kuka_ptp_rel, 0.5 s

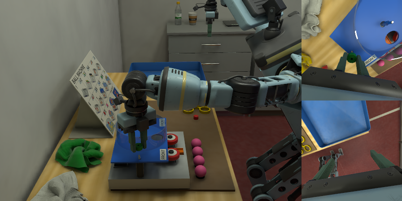R joints 39 118 7 104 121 -97 16, 380 -486 291, 0 0 -100, 0 -100 0, 110. L joints 137 51 -103 49 97 -97 128, 601 537 168, 0 0 -100, -76 -65 0, 27. Torso joints 349. Base. Camera 413 1374 728, 15 -89 -42, -99 -16 -3

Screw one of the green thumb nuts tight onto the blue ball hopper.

L: PTP_REL {A1 -1.25, A2 0.72, A3 0.25, A4 1.37, A5 -0.16, A6 1.24, A7 0.68}
L: GRIP(17.3)
